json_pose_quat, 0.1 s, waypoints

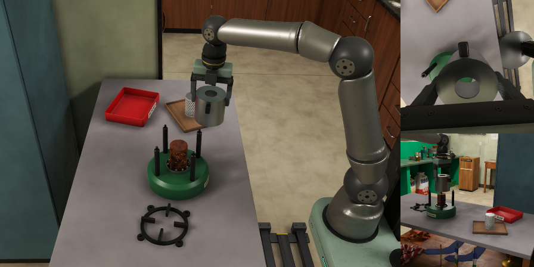R 463 -252 1073, 0 0 -100, -98 20 0, 93. Base. Camera 576 793 1753, -7 -79 -61, -100 5 5
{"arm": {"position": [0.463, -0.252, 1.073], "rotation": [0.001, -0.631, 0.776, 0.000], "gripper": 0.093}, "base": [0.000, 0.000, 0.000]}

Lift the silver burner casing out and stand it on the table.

{"arm": {"position": [0.444, -0.266, 1.059], "rotation": [-0.001, -0.632, 0.775, 0.002], "gripper": 0.079}}
